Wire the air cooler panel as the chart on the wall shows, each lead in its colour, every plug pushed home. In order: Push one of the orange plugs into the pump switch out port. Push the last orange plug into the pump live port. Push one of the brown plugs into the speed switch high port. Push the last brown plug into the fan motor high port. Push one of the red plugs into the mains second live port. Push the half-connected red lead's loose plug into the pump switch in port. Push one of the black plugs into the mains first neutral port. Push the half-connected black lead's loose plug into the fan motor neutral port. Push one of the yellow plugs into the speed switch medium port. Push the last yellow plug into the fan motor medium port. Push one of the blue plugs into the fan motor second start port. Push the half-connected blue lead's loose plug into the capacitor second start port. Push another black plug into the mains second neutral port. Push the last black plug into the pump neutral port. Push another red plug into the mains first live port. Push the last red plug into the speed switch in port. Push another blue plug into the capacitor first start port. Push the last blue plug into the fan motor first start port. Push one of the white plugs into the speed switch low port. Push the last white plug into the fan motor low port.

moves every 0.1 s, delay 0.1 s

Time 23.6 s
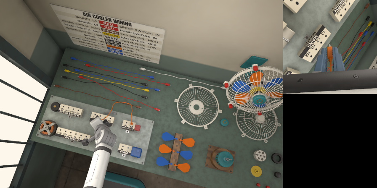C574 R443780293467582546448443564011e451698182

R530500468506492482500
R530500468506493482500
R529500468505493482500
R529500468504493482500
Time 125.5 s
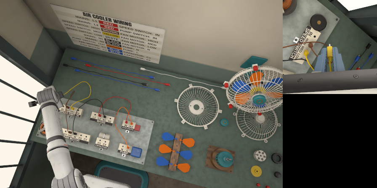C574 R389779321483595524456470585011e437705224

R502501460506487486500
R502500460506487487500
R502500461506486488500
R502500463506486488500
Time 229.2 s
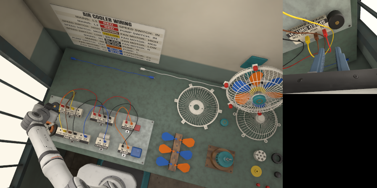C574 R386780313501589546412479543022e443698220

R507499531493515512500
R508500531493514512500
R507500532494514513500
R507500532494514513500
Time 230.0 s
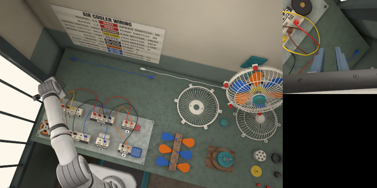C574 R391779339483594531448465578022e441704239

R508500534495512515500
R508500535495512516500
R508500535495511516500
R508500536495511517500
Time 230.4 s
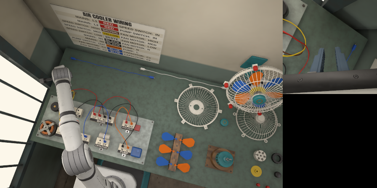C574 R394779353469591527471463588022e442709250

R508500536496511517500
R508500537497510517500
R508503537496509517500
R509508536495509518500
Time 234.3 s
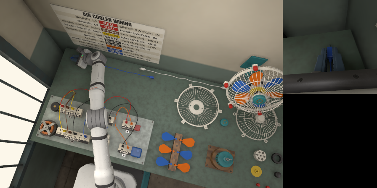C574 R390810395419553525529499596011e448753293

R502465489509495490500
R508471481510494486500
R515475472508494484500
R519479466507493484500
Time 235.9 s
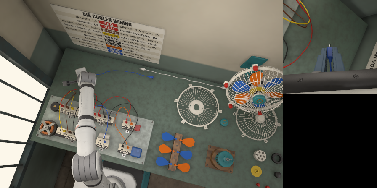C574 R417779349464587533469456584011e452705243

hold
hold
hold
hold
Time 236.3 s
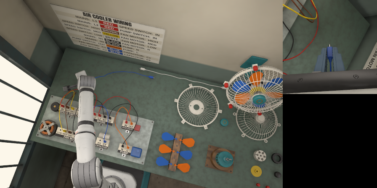C574 R419778346467588533463456582011e453702238

B495500500
B483500500
B470500500
R499497497501500499500 B459500500
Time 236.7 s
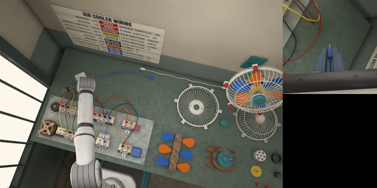C574 R418778342467588533463456582011e452702235

B452500500
B448500499
B450500499
B456500499
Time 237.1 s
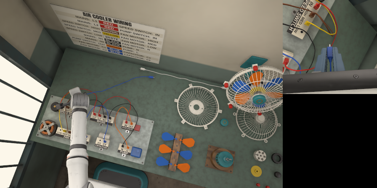C574 R414777325468588534463455582011e448702217

B467500499
B480500499
hold
hold
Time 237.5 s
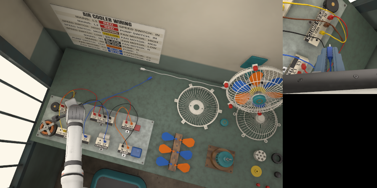C574 R411777311468588534463455581011e445702203

hold
hold
B500500500
R504500493501498497500
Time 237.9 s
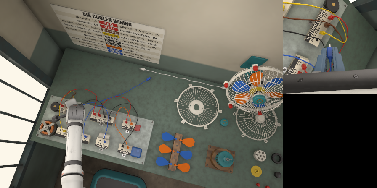C574 R411777311468588534463455582011e445702203

R512500479503495491500
R520500467505492486500
R523500462506490484500
R523501463506490483500
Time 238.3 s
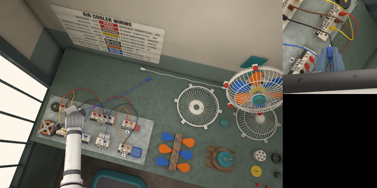C574 R417778302477590536451457576011e445700195

R522501463506490483500
R522501463506489484500
R522500463506488484500
R523500463506489484500
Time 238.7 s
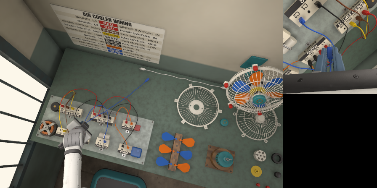C574 R426778287491590543431464563011e448696178

R522500463506489485500
R522501463506489485500
R522501464506488485500
R520506469505488485500
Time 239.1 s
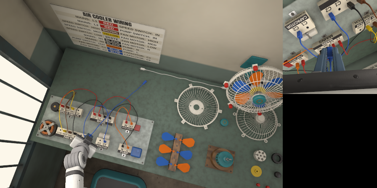C574 R436779273502586551415475547011e452696160

R515514477502488485500
R509525487498488486500
R504531494496487487500
R501533498495489489500
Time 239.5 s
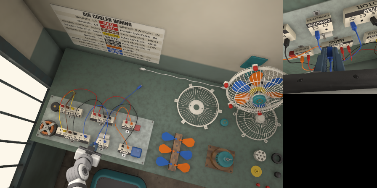C574 R441786264510584553405492531011e454698150

R500531500
R500524501
R500512500
hold
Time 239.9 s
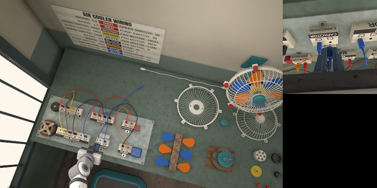C574 R441796264513585551403500523011e452697158

hold
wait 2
R500507501
R500514503
R501514506
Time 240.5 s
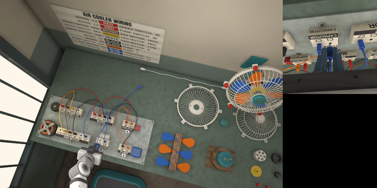C574 R441798264513585551403500524011e452696159

R502508508
R503503510
R503502512
R502501510
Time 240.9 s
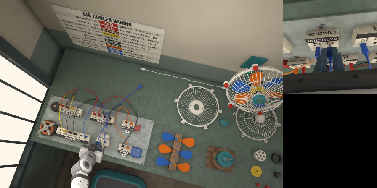C574 R442802267512585551403500524011e451696165

R501502506
R501505502
R500509500
R500512500
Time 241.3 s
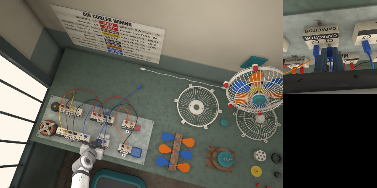C574 R442803270512585551403500524011e450696168

R500514500
R500512500
hold
hold
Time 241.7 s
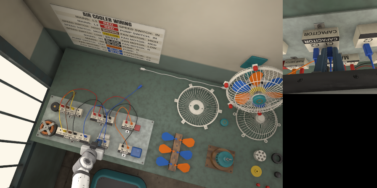C574 R442804270513584553403500524011e450696170

R500505500
R500501500
R500499499
R500498499
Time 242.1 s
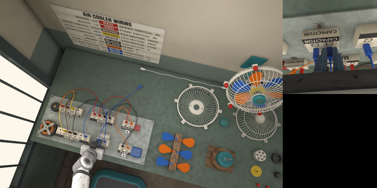C574 R442804270513585552403500524011e450696169

hold
hold
hold
hold
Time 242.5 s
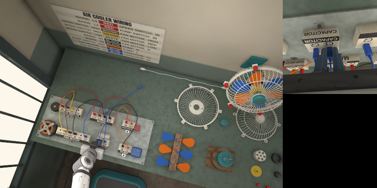C574 R442804270512585551403500524011e450696169

R500498499500500500510
R500498499500500500507
hold
hold
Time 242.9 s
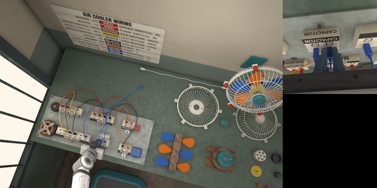C574 R442804270512585551403500524013e450696169

hold
R498490495500500500504
R497475487
R496466484502496497500
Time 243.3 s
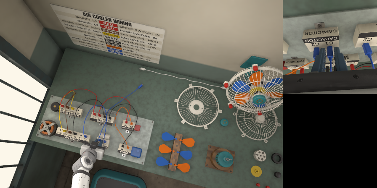C574 R442803269512585551403500524018e450696167

R497467487503491494500
R498471496504487491500
R499473503505485489500
R500474510505485488500
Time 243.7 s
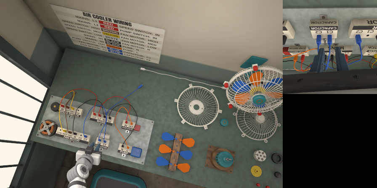C574 R441790265513582556401506513022e454697153

R501475515505485487500
R506481514503487486500
R513489510500488484500
R517496512498489483500
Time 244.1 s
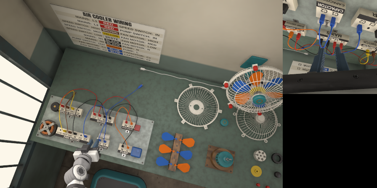C574 R442780269514576564403524494022e455698150

R518499519497490483500
R517501524496490483500
R517500526495490483500
R516500526495490483500
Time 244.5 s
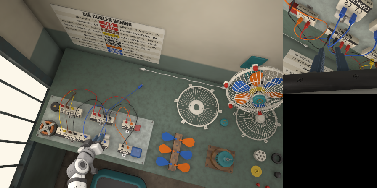C574 R448779276522574564413545478022e452697157

R516500527495490484500
R516500526495489484500
R517499526495489484500
R516499526495489484500
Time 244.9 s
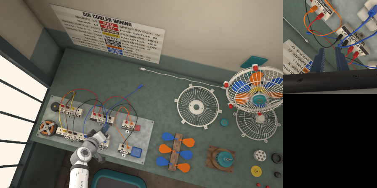C574 R455779287530572562430561462022e450696168

R516500526495490484500
R517500525495490483500
R517500526495489483500
R516500526494489484500
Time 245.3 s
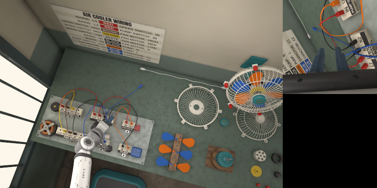C574 R461779298537569562452571449022e449697179

R516500526494490484500
R516499525494490484500
R516499526494490484500
R517499526494490484500
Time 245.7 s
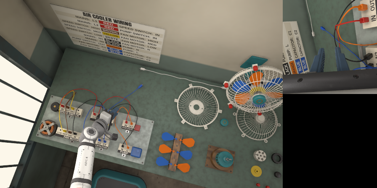C574 R468779309543565562478574437022e449698190

R516500526494490484500
R516500526493490484500
R516500525493490484500
R516501525493490484500
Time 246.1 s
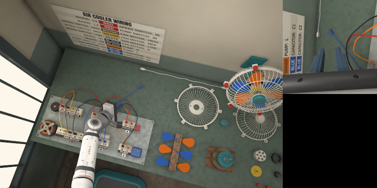C574 R474779319548561563504570429022e449701200

R516501525493490484500
R515504525492490484500
R515509523492491484500
R513514520491491485500
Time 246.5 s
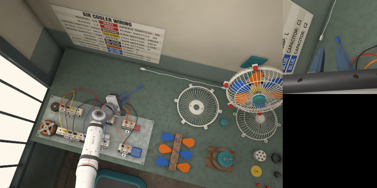C574 R480780330552556564529559424022e450705210

R511518517490491486500
R509520514489491486500
R507522512489491486500
R507522511489490486500
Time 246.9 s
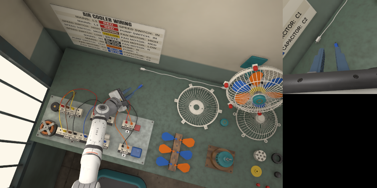C574 R485787337555554563550540423022e451710219

R507523510488490487500
R507524509488491487500
R506524508488491487500
R505524506490492489500
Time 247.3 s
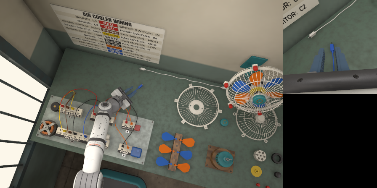C574 R488796342557554562565516426022e452715227

R505523505493494493500
R503517504497497496500
hold
R500500500
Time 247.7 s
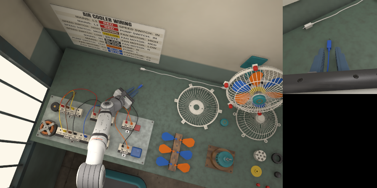C574 R490806344558553561572500431022e453720233

hold
hold
hold
R506503507500502500500
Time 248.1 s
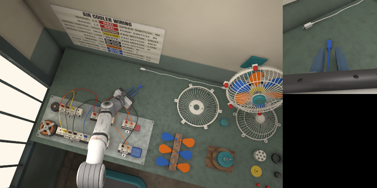C574 R490806344558553562572500431022e453720233

R513506514500505500500
R515509517500506500500
R513509514500505500500
R509508510500503500500
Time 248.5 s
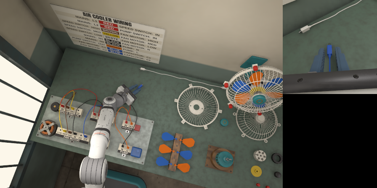C574 R494808349562553558568500427022e454724238

R507510507
R503509503
R501507501
R500504500
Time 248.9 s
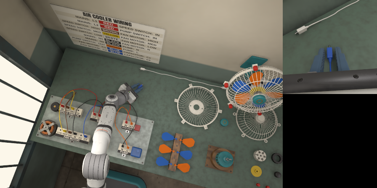C574 R496812352563553557567500426022e455728242

hold
hold
R500500499500500500478
hold
hold
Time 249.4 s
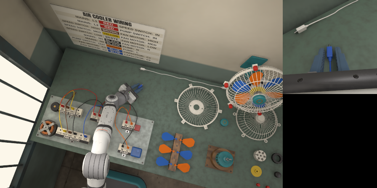C574 R497813352563553557567500426020e455729242

hold
hold
hold
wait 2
R500485500501501501500
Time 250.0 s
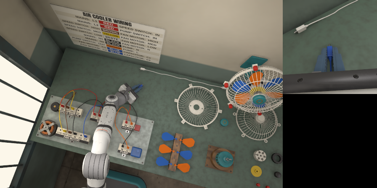C574 R496813352563553557567500426011e455729242

R499471500502502502500
R499464499507505505500
R498469499511508508500
R497473497513509511500
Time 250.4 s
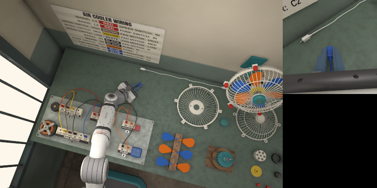C574 R496802352563553557563508423011e455725239

R494473494514509512500
R492473492514509512500
R490474491513509512500
R490475490512509512500
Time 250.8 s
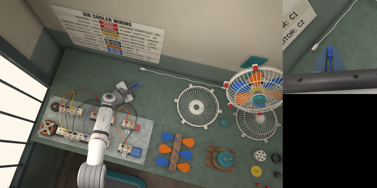C574 R494792349562552559549533419011e454720233

R489475488512509513500
R486477486512509513500
R482481483512509514500
R479487480511509514500
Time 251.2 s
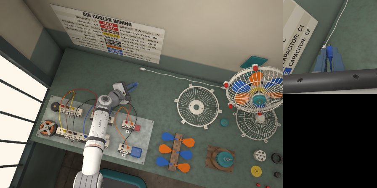C574 R489782344560553560531554422011e452714225

R477492478510509515500
R475496477509509515500
R475498476509509516500
R475500475508509516500
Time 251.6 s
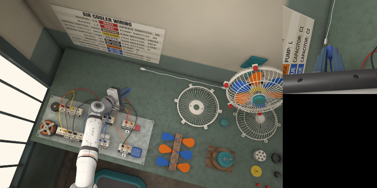C574 R479779335556557560508569428011e449708216

R475500475508509516500
R474500476507510516500
R474500476507510516500
R474500476507510516500
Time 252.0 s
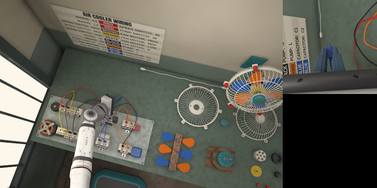C574 R469779325550562560483575436011e447704207

R474500475508510516500
R474500475507510516500
R474500475507510516500
R474500475507510516500
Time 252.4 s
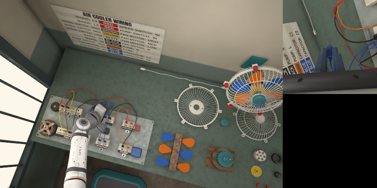C574 R459779314544567560457575449011e446700198

R474500475506510516500
R474500475506510516500
R474500475506510516500
R474500474505510516500
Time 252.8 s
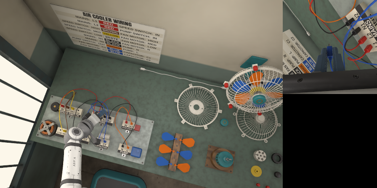C574 R450779305538570560438568461011e445698188

R473500474505510516500
R473500475505510517500
R473500475504510517500
R473500474504510517500
